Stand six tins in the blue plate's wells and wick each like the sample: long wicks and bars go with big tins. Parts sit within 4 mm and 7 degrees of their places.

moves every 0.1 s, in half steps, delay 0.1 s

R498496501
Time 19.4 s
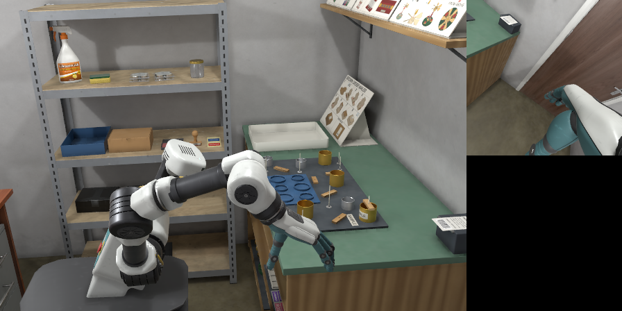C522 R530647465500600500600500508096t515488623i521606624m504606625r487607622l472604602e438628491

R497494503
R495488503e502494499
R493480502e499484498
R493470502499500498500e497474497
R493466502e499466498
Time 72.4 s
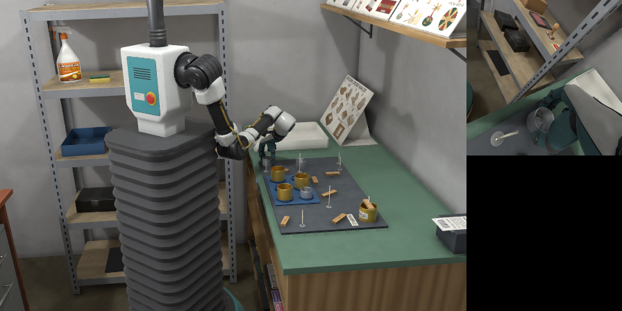C522 R533704749500600500443500582040t515519624i524574626m506574625r490540563l479539557e495660675

R509436484501494498500r500500497l500500498
R519426466500490500500i499495499r500500497l500500498
R532428447499486502500
R542442429500482500500r500501497l500501498
R546454416500480500500
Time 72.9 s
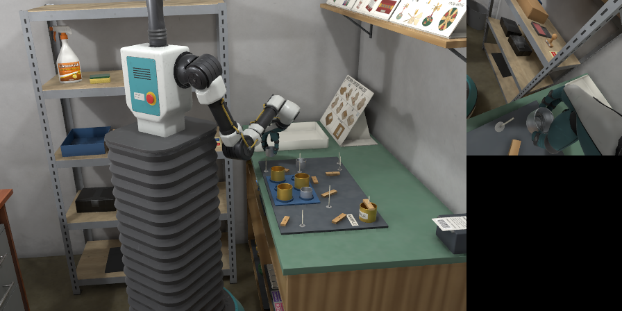C522 R537690743501600500438500578040t515519624i524573625m506573625r491540559l479539554e502659670

R543470406499480502500
R538480401499480502500r499501499l500501499
R525490397498480499500
R512494395500482500500
R498502395499482502500r500502499l500501499
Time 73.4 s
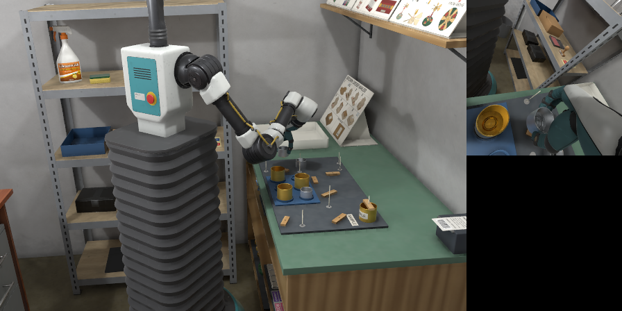C522 R548683719501600500425501566040t515519624i524573625m506573625r490541557l478541552e519652646

R488508394499480502500
R479518396500480500500
R473530402500480500500
R473542417499482502500
R477554437498484501500
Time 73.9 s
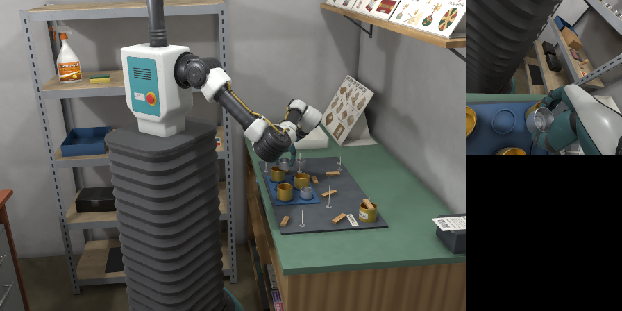C522 R544689690501600501414501550040t515519624i524573625m506573625r490543556l478542551e527632611

R485554460498488499500
R491546481500490500500
R495530494500494500500
hold
hold
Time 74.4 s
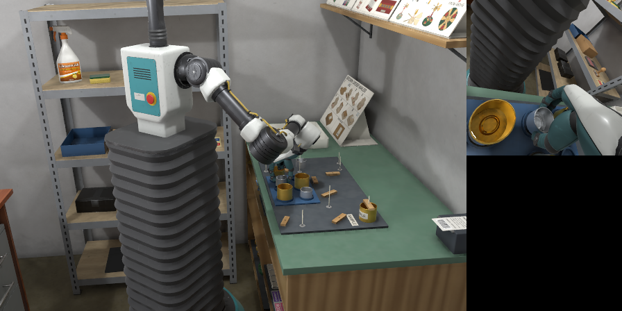C522 R542700682501600501410500543040t515519624i524573625m506573625r490543556l478542551e522636610

R500498500
hold
hold
R499502504499500502500
R497506503
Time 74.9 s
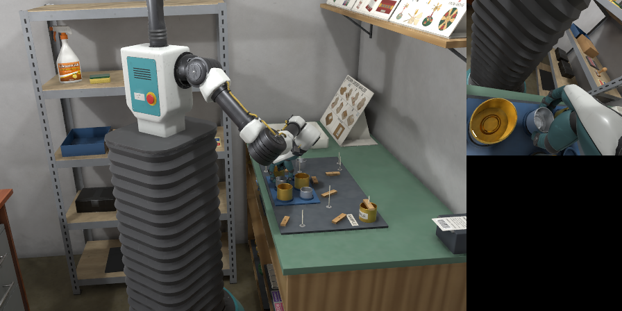C522 R542700682501600500410500543040t515519624i524573625m506573625r490543556l478542551e522636610

R497512503499500502500
R498516501
hold
R499504502
hold
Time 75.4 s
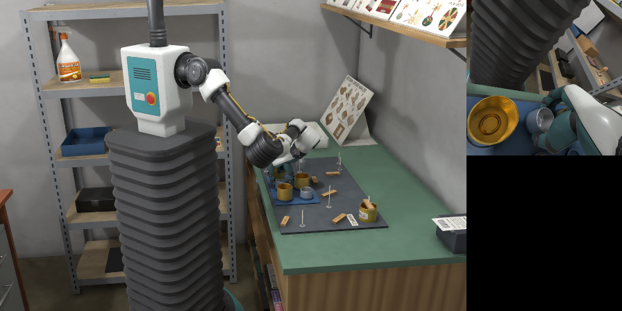C522 R542703682499600500410499543040t515519624i524573625m506573626r490543556l478542551e520640612

hold
hold
hold
hold
R499496502
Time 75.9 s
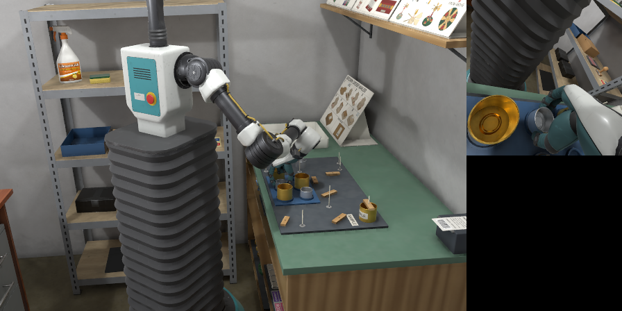C522 R542704682499600500410499543040t515519624i524573625m506573625r490543556l478542551e520640612

R501496502
hold
R499498502
hold
hold
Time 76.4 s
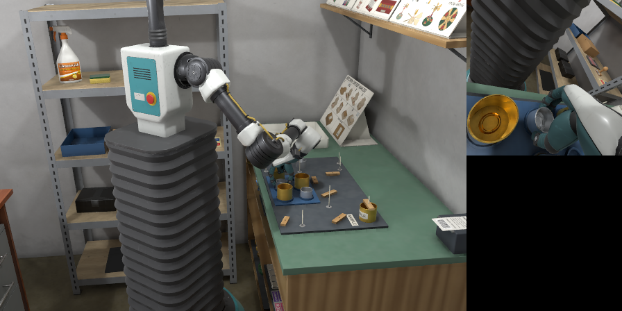C522 R542704682499600500410499543040t516519624i524574625m506573625r490543556l478542551e520640613

R499490502
R499482502
R499480502
R498484501
R498488501
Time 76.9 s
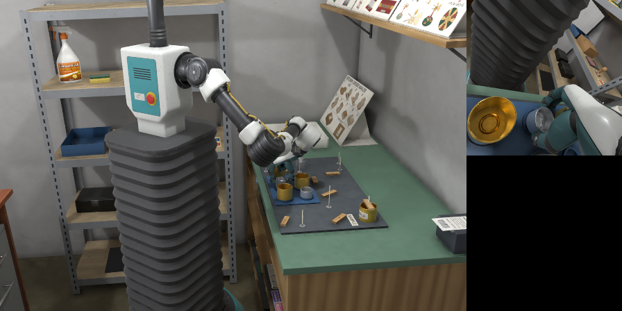C522 R542701682499600500410499543040t516519624i524574625m506573625r490543556l478542551e522638611

hold
hold
hold
R498504501505500497500t499509499i500496499
R496508499510500495500
R494514498510500495500
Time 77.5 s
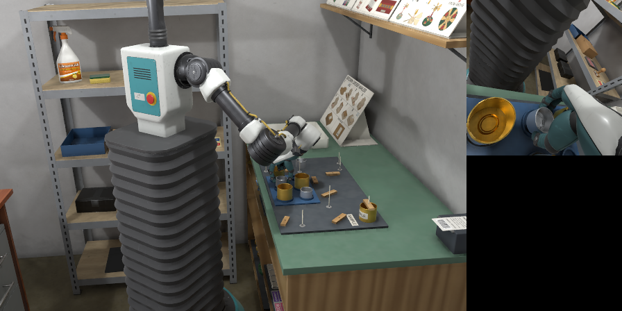C522 R542701682501600503410500543040t515519624i524573625m506573625r490543556l478542551e522636609

R496516499
R498512501
hold
hold
hold
Rt501505499i500498500m500498499
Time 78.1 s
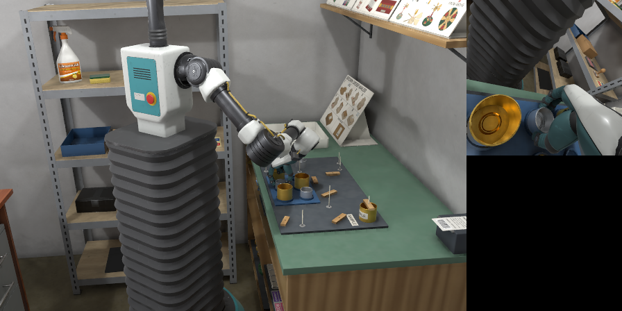C522 R541704682502600506410500543040t514519624i524573625m506573625r490543556l478542551e521637609

Rt501500500i500500501m500499500
Rt500498500i500502500m500502500
Rt500496500i500504500m500504500
Rt500492500i500509499m500510500r500499502l500499501
Rt500494500i499507500m500508500r500496503l501497503
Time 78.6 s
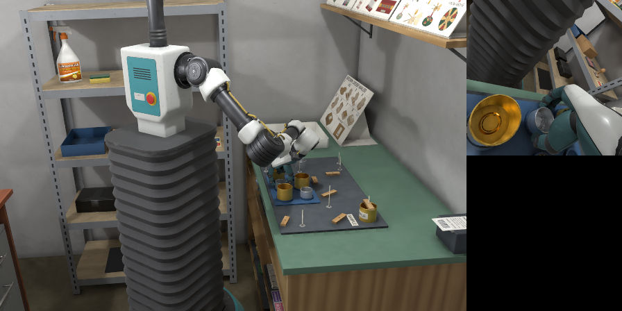C522 R541704682502600506410500543050t515514624i525579625m506579626r490543556l478542551e521637609

Rr500499505l500499504
Rm500501500r500499504l500499503
R499490502496500501500r500501505l501499505
R499474504491500503500
R505456510491502503500r500500503l501500504
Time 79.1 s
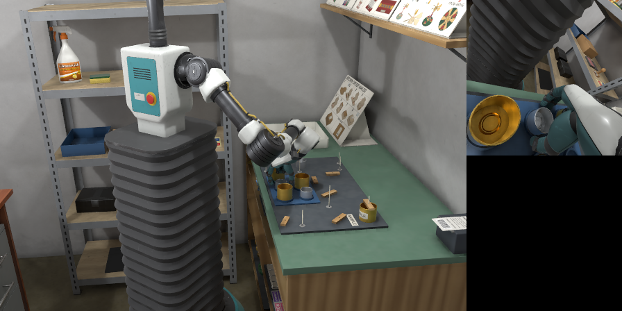C522 R541702682501600503410500543058t515510624i524583625m506583626r490541563l479539558e522637610

R515440521493508502500r500500502
R530440538498518501500l500500501
R547450558500528500500r500499501
R557466573500536500500
R560476585500538500500
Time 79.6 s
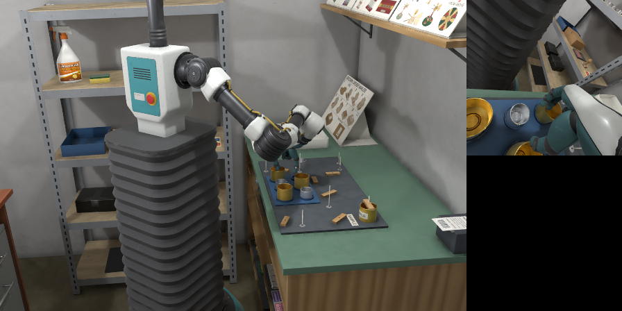C522 R551689693500600500419500559058t515510624i524583625m506583626r490540566l479539560e527637617

R555486589500536500500
R552492593500536500500
R545496595501538498500
R540498597501538498500
R533504600501538498500
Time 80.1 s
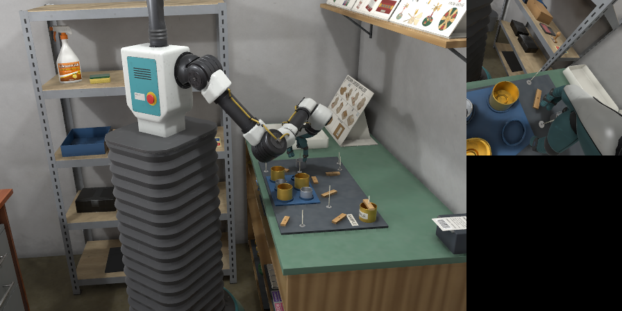C522 R564688717499600500443499582058t515510624i524583625m506583626r490540566l479539560e525648643

R528510602501538498500
R520520594499536498500
R516530580499532498500
R510538557501526496500
R505538531501520496500
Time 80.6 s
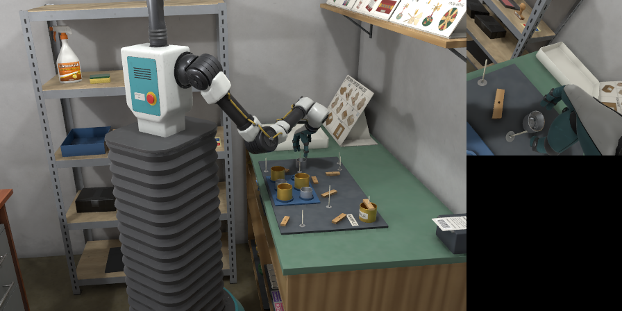C522 R569694739499600500469500595058t515510624i524583625m506583626r490540566l479539560e520651666

R501528511501512498500
R498512501501506498500
hold
R496498499
hold
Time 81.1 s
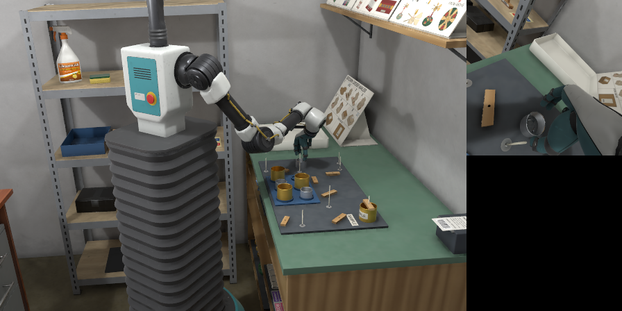C522 R569698741500600500475500597058t515510624i524583625m506583626r490540566l479539560e518652667

hold
hold
hold
R497496497
hold
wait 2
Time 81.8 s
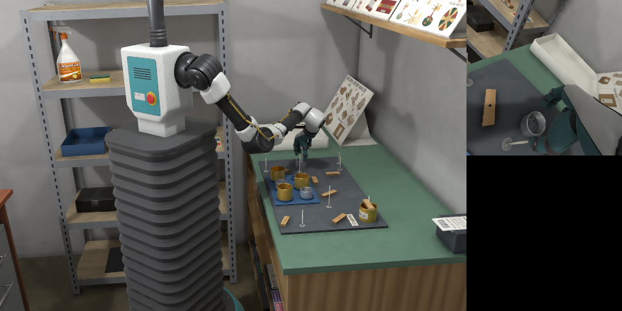C522 R569698740500600500474500597058t515510624i524583625m506583626r490540566l479539560e518652667

R498512499t500503500i500499500m500498500
R498528499t501508500i500497500m500496499r500500498l500500498
R498534499t500502500i500499500m500499500r500501500l501500500
R498528499t500506500i500496500m500497500r500500499l500500499
R498514499t500498500i500499500m500500501r500500501l500500501
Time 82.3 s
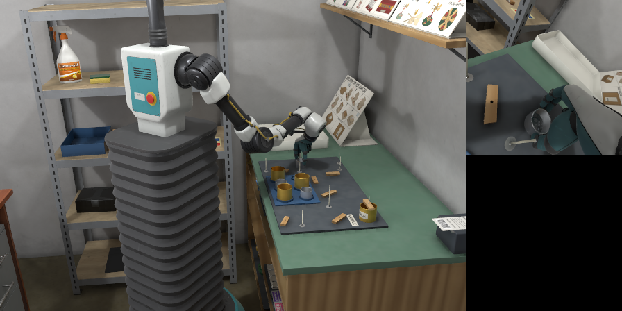C522 R570704740500600500474500597051t515515624i524581625m506581625r490540565l479539559e517652668

Rt500498500
Ri500501500m500501500
R496496499
hold
Rt500505500i500495500m500494500
Rm500495500
Rt500505500i500495500m500495500
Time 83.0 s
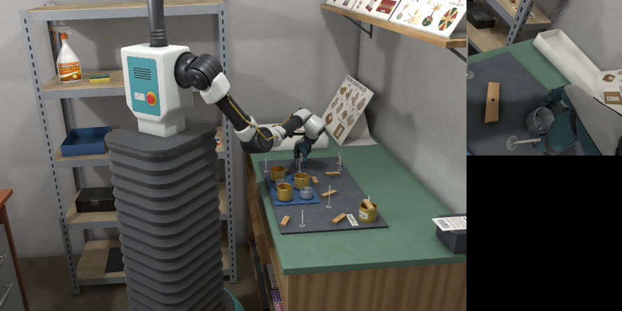C522 R569705740500600500474500597047t515516624i524577626m506577626r490540566l479539560e517652668

Rt500504500i500495500m500494500
Rt500499500i500499500
Rt500502499i500499499m500499499
Rt500508499i500497499m500499499r500500498l500500498
Rt501511499i500496500m500498499r500500497l501500497
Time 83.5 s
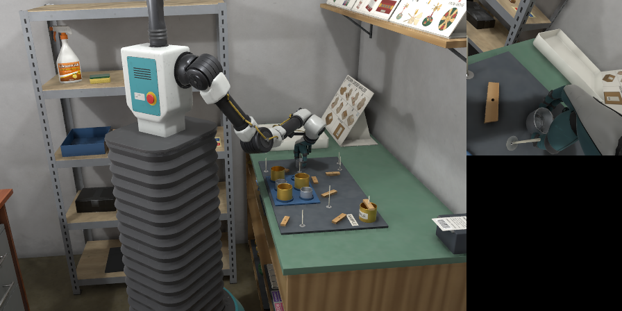C522 R569705740500600500474500597042t515516624i524574625m506573626r490540566l479539560e517652668

R499488498t501509499
R502474494i499494499m500495499r500500497l501501497
R511466478500508500500t500508499r500500497
R524466455500518500500r500500497l500500498
R527474429500528500500i500495499r500500497l500500498
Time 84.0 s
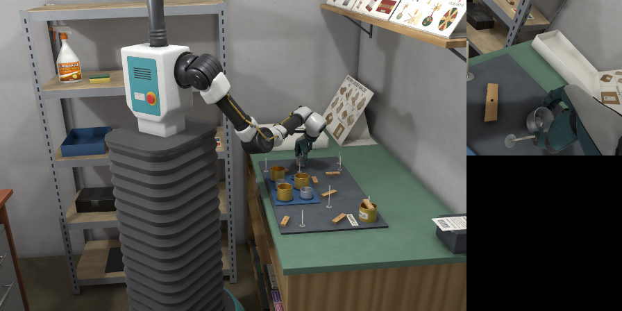C522 R571702739500600500476500597040t515518624i524574625m506574625r490540561l479540555e518652665

R527482410500534500500
R506490402500536500500t501509499r500501498l500501498
R475494403500536500500
R447496418500534500500
R434498434500532500500r499501498l500501499
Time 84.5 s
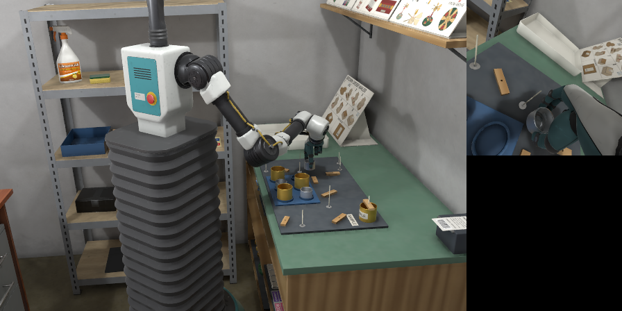C522 R574698716500600500505500600040t515518624i524573625m506573625r491541558l479540552e518652636

R438502456500526500500
R452510471500518500500
R473510486500512500500r500502499
R488506497
R498500501
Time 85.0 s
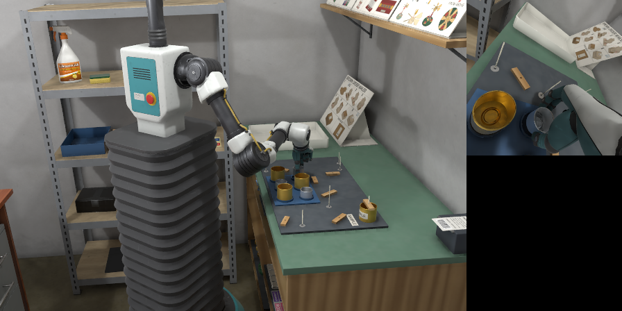C522 R561700705501600500526499597040t515518624i524573625m506573625r490543556l478541551e509650617

hold
hold
hold
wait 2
R499500502
hold
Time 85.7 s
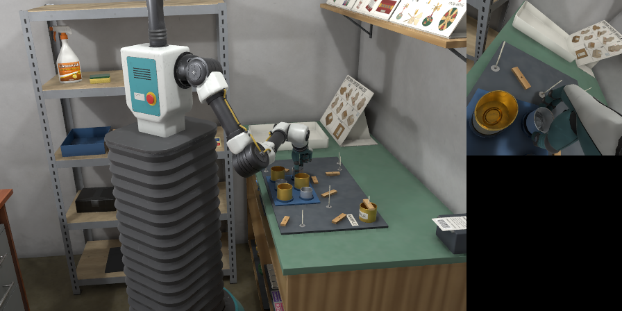C522 R561700705501600500526500597040t515518624i524573625m506573625r490543556l478541551e509650617

R499498504
hold
hold
R498502501499500502500
R498508501
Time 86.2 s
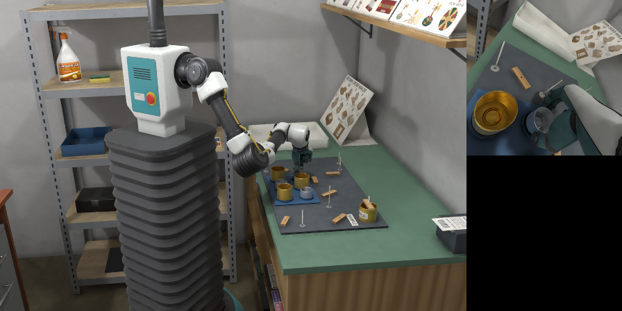C522 R561700705500600500526500597040t515518624i524573625m506573625r490543556l478541551e509650617

R498514501
R498514501
R498510501
hold
Rt502510499i499496500
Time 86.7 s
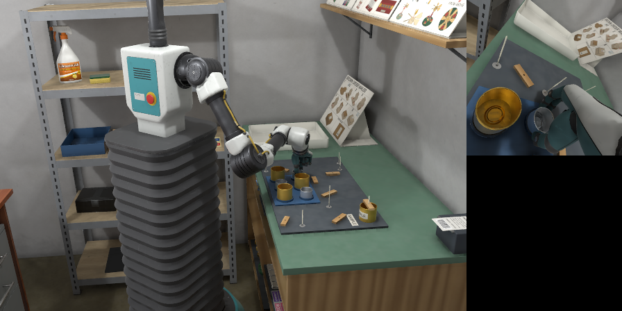C522 R561704705500600500526500597040t515518624i524573625m506573625r490543556l478541551e508652619

hold
hold
Rt500505499i500497499m500498499
Rt499500500i500499500m500499500
Rt499498500i500502500m500502500
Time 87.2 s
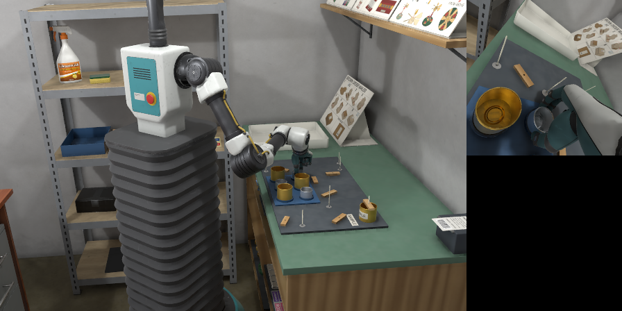C522 R561704705500600500526500597041t516518625i524574625m506574625r490543556l478541551e508652619

Rt500496500i500504500m500504500
Rt500494500i500507500m500508500r500499502l500499502
Rt500496500i500505500m500506500r500496503l500499504
Rm500503500r500499505l500499503
Rt499500500r500499503l501498503
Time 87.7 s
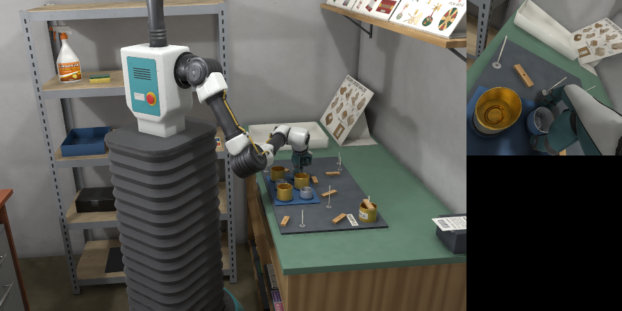C522 R561704705500600500526500597054t515512625i524581626m506581626r490540558l478540554e508652619

R499490502r500501505l501498503
R499476502498500499500t500501500l501499503
R503462505498502499500r500501503
R511454512498504499500r500500502l500500502
R531458528500512500500
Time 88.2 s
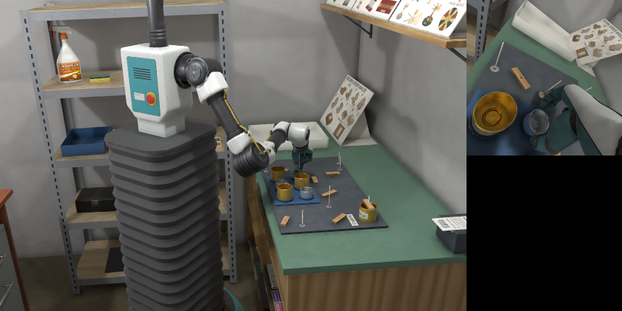C522 R562697706500600499527501596053t515513625i524581626m506581626r490541565l479539559e510650618

R553474545500520500500r500499501
R568488558500526500500r500499501
R573496563500528500500l500501500
R572498559499528498500
R564500552499526498500
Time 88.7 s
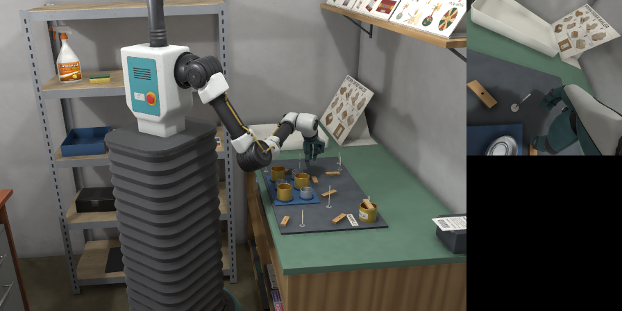C522 R577694718499600500545501589053t515513625i524581626m506581626r490540566l478539559e513655636

R549502540501520498500
R531508528501514498500
R518508516501510498500
hold
R500498500
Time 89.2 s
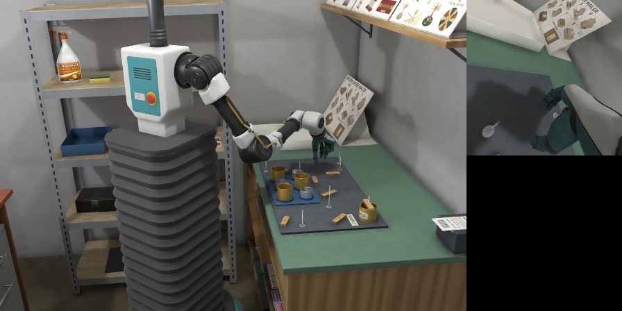C522 R587696726500600499558501582053t515513625i524581626m506581626r490540566l478539559e515655654

hold
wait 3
R496496499
hold
hold
hold
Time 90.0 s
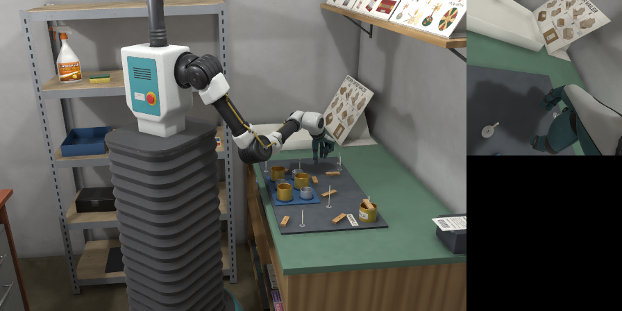C522 R587696726500600500558500582053t515513625i524581626m506581626r490540566l478539559e514656653

Rt500499500i500501500m500499499
Rt500494501i498508501m499488495
Rt500485501i495516501m498471479
Rt500480499i494519499m499466461
Rt500482497i494515497m501478458
Ri496508497m501492476
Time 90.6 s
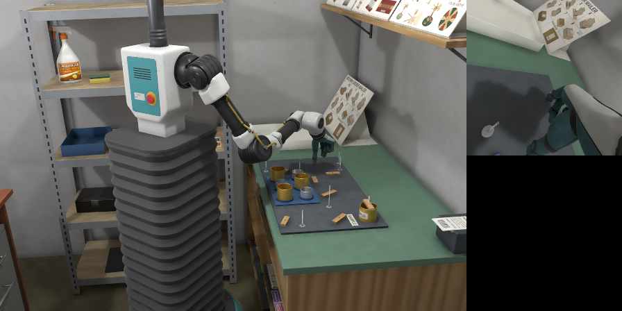C522 R587696726500600500558500582066t515492624i518602625m505545586r490540566l478539559e514656653

Rm501498492
Rm501500496
hold
Rt500506501i499497500
R499488502t500517501i499489500
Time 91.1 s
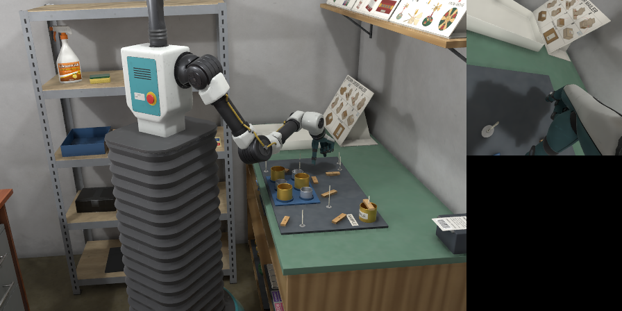C522 R587696726500600500558500582068t515489623i515600626m507544575r490540566l478539559e514656653

R503480505500502500500t500516501
R511472512500506500500t500513500i500494499
R523470519500510500500t500514500i500491499
R536472532500516500500t500514500i500489500
R545480538498518499500t500513500i500488500
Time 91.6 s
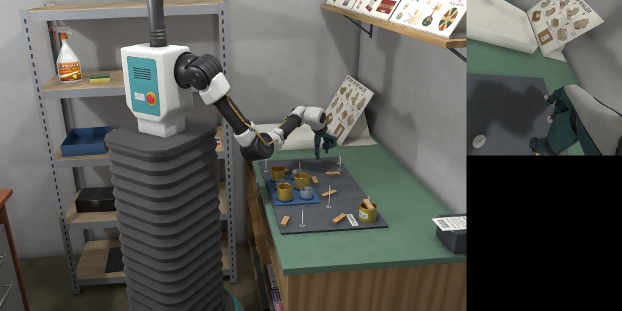C522 R592691730500600500563500578034t515514624i515583625m507544575r490540566l478539559e517653660

R548486541498520499500t500510500i500488500
R550492542501520498500t500508500i500488500
R553494541501520498500t500508500i501487500
R553496541501520498500t500509500i500492500
R547496537501518498500t500503500i500494500
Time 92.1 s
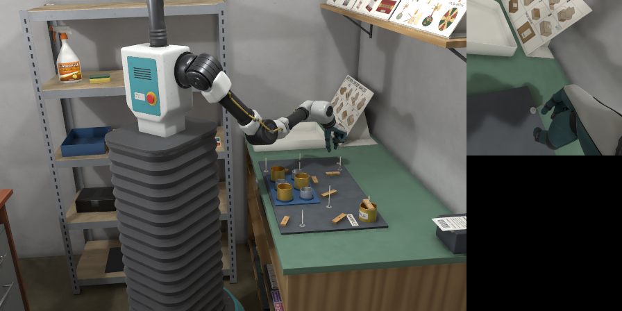C522 R606690741499600499576501565011t515528624i515565626m507544575r490540566l478539559e523644678

R540500535501516498500t500503500i500497500
R530504526499514498500t500501499i500497499
R518506516499510498500t500506499i501493498m500500498r500500498l501500499
R507504506t500499500i500499500m499500500r499500500l501500500
R500500500501502498500t500503499i500496499m500500499r500500499l500500499
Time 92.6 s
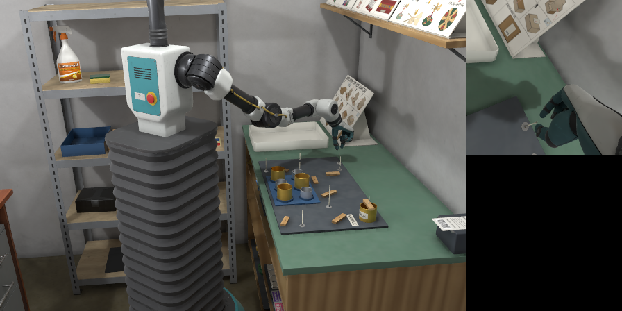C522 R613692747500600499582501557003t515533624i516558624m506544574r490540565l479539559e527634690

Rt501506498i501494498m500500497r500500497l500500497
Rt500499500i500501500m500500501r500500501l500500501
Rt500501500i500500501m500500501r500500501l500500501
Rt500503500i500498500m500500497r500501498l500501498
Rm500500497r500500497l501500497
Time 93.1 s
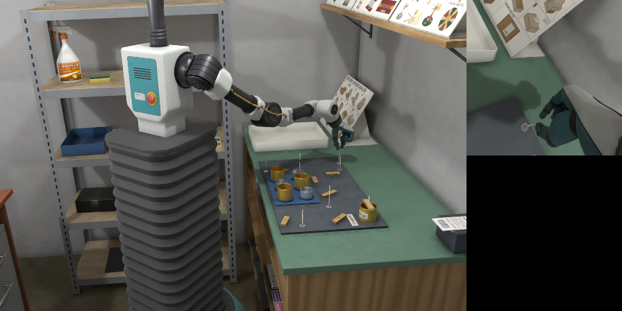C522 R613692747500600499582500557000t515535623i516556624m506544573r490540564l478540558e527634690

R496504499t500497501i499505501m500500502r500500502l500500501
R496516499m500500502r500500502l500499503
R496520499m500500502r500500502
R496516499m500500501r500500501
R496510499
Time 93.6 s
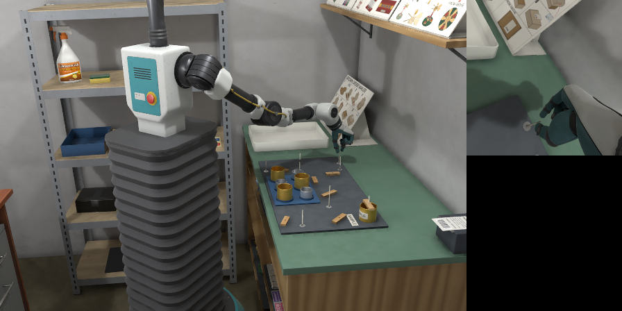C522 R613695747500600499582501557004t515533624i516560625m506544573r490540565l478539559e527633690

Ri500501500
R496496499
hold
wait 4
R497494497
hold
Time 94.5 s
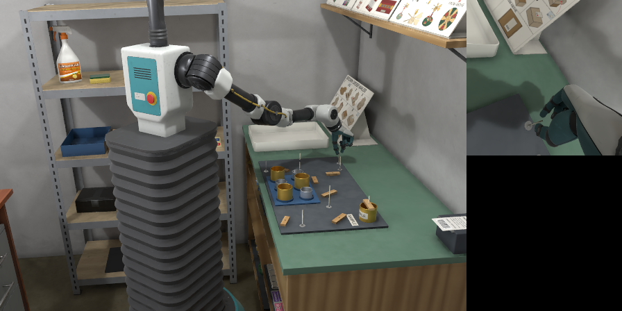C522 R613697746500600499582500557005t515533624i516561625m507544574r490540566l478539559e527633691

hold
hold
Rt499504500i500496500
hold
Rt500504500i501495500
Rt500503500i500495500
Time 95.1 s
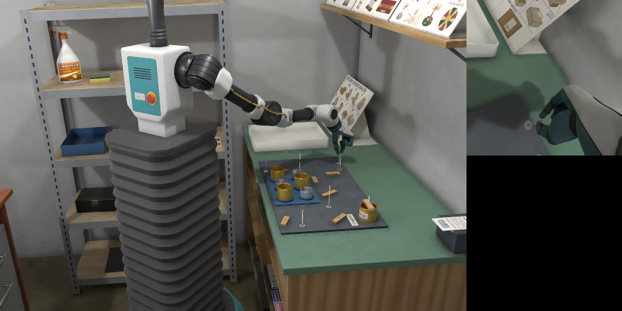C522 R613697746500600499582501557000t515536624i516557625m507544574r490540566l478539559e527633691

Rt500503500i500495500
Rt500503501i501495500
R494490498t500504500
R492474498502500501500t500500499i500498499
R488460492m500500499r500500499l501500499
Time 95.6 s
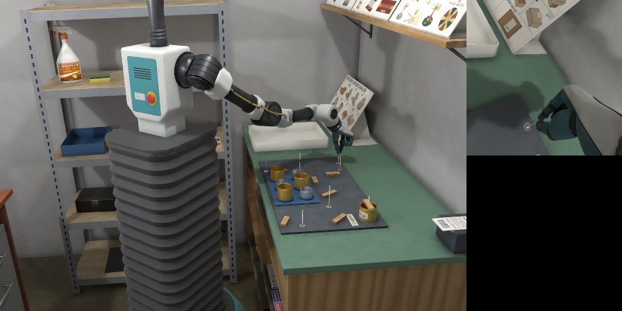C522 R613696746500600499582500557000t515539625i517553626m507544574r490540566l478539559e527633690

R476450482
R461450470t501501500m500500498
R446456457
R434466449
R422476441
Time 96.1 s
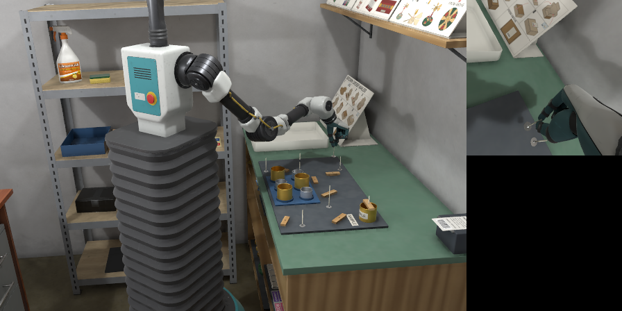C522 R602684738500600500582500557000t515537624i516552625m507544572r490540565l479539558e520648675

R415484435
R408490429
R407494428
R407496428
R407500428
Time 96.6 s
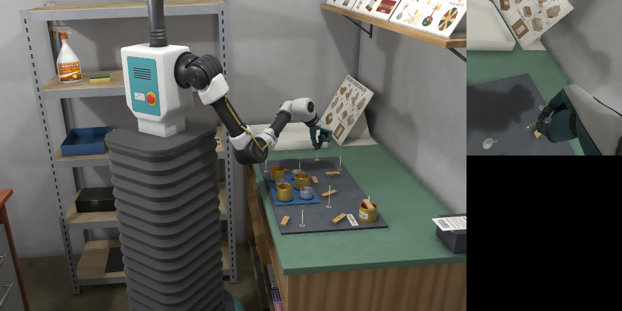C522 R580682720501600500582499557000t515538624i516552625m507544572r490540565l479539558e509659650

R412500432
R420500441
R437504452
R455510468
R474510482
